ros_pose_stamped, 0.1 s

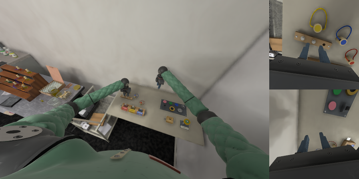R 864 -87 171, 0 0 -100, -95 -31 0, 36. L 743 257 61, 0 0 -100, -1 -100 0, 32. Base. Camera 142 19 904, 63 15 -76, 22 -98 0
right_pose: {position: {x: 0.8644, y: -0.0874, z: 0.1713}, orientation: {x: 0.808, y: -0.589, z: 0.002, w: 0.001}}
right_gripper: {position: 0.0362}
left_pose: {position: {x: 0.7430, y: 0.2570, z: 0.0606}, orientation: {x: 1.000, y: -0.004, z: -0.001, w: 0.001}}
left_gripper: {position: 0.0324}
base: {forward: 0.0000, left: 0.0000, turn_left: 0.000}

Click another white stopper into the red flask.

right_pose: {position: {x: 0.8641, y: -0.0876, z: 0.1714}, orientation: {x: 0.808, y: -0.589, z: 0.001, w: 0.000}}
left_pose: {position: {x: 0.7454, y: 0.2582, z: 0.0598}, orientation: {x: 1.000, y: -0.004, z: 0.001, w: 0.000}}
base: {forward: 0.0001, left: 0.0000, turn_left: 0.000}
